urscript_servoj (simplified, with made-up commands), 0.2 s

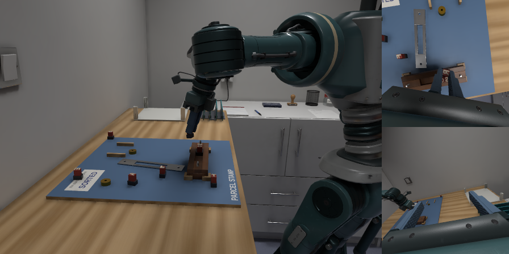R joints 26 18 -20 139 -126 62 1, 400 -2 318, 49 87 -7, 87 -49 -4, 110. L joints 87 108 -97 143 -113 80 71, 271 408 107, 21 17 -96, 55 -84 -3, 15. Torso joints 456. Base. Camera -451 830 363, 83 -48 -29, -50 -87 1
right: servoj([0.4488, 0.3115, -0.3490, 2.4236, -2.2027, 1.0898, 0.0178])
right: rq_move(0)
left: servoj([1.5247, 1.8847, -1.6967, 2.4974, -1.9641, 1.3884, 1.2333])
left: rq_move(221)
set_torso([0.456])
set_base([0.000, 0.000, 0.0000])

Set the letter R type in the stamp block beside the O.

right: servoj([0.4473, 0.3119, -0.3496, 2.4233, -2.2033, 1.0889, 0.0170])
left: servoj([1.5079, 1.9507, -1.6851, 2.5062, -1.9333, 1.3237, 1.0182])
left: rq_move(230)
